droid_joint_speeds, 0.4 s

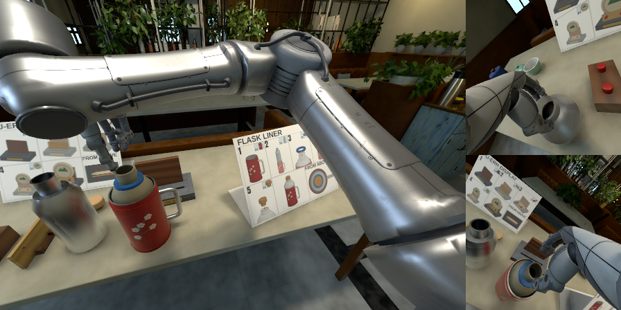R joints 113 25 -69 109 79 -98 107, 526 155 305, 0 0 -100, 100 0 0, 63, tips 12 11 134, 26 90 136, 7 90 135, -11 43 71. L joints 101 113 -130 109 58 -37 68, 503 693 75, 0 0 -100, -84 -55 0, 47, tips 13 -18 134, 26 -83 135, 7 -81 135, -11 -47 60. Torso joints 622. Base. Camera 140 -19 521, 81 -21 -55, -25 -97 0

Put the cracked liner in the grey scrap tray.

[-0.11, 0.00, -0.08, 0.14, -0.11, 0.03, 0.11, 0.55, 0.000, 0.025, -0.003, 0.000, -0.015, -0.002, 0.000, -0.015, -0.002, 0.000, 0.000, 0.000, 0.00, 0.00, 0.00, 0.00, 0.00, 0.00, 0.00, 0.69, 0.000, 0.000, 0.000, 0.002, -0.001, 0.000, 0.002, -0.001, 0.003, 0.000, 0.000, 0.000, 0.000, 0.000, 0.000, 0.000]
